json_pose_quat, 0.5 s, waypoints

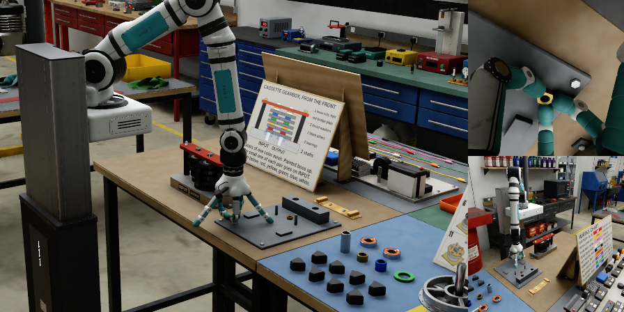R 325 -284 0, 0 0 -100, 41 91 0, 14, tips 0 -15 132, 113 -37 129, 9 12 132, -10 12 132, -108 -35 134. Base. Camera -803 -1834 817, 56 77 -31, 81 -59 2
{"arm": {"position": [0.325, -0.284, 0.000], "rotation": [0.002, -0.211, -0.977, 0.000], "gripper": 0.014, "thumb": [0.000, -0.015, 0.132], "index": [0.113, -0.037, 0.129], "middle": [0.009, 0.012, 0.132], "ring": [-0.010, 0.012, 0.132], "little": [-0.108, -0.035, 0.134]}, "base": [0.000, 0.000, 0.000]}

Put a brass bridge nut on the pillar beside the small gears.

{"arm": {"position": [0.325, -0.283, 0.044], "rotation": [0.004, -0.211, -0.977, -0.002], "gripper": 0.000, "thumb": [0.000, -0.011, 0.129], "index": [0.115, -0.037, 0.127], "middle": [0.006, 0.008, 0.129], "ring": [-0.007, 0.009, 0.129], "little": [-0.108, -0.035, 0.133]}, "base": [0.001, 0.000, 0.001]}
